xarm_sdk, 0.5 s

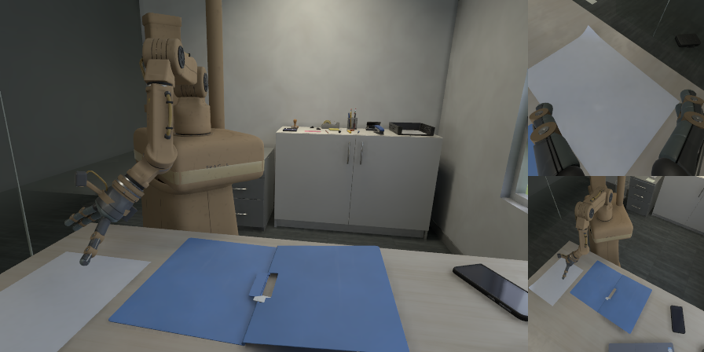R 301 -346 825, -3 -75 -67, -100 -1 5, 106, tips 0 -84 108, 10 81 112, -10 80 112. Camera 949 -366 1107, -79 56 -26, 57 82 1
arm.set_servo_cartesian([301.3, -345.6, 825.0, 175.7, -48.1, -86.2])
arm.set_gripper_position(850)
arm.move_thumb(0.0, -84.0, 108.5)
arm.move_index(9.7, 80.8, 111.7)
arm.move_middle(-9.7, 80.1, 111.6)

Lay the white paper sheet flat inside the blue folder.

arm.set_servo_cartesian([301.9, -345.3, 771.7, 175.8, -48.0, -86.2])
arm.move_thumb(0.0, -81.0, 110.6)
arm.move_index(9.7, 78.8, 112.2)
arm.move_middle(-9.7, 79.4, 112.3)
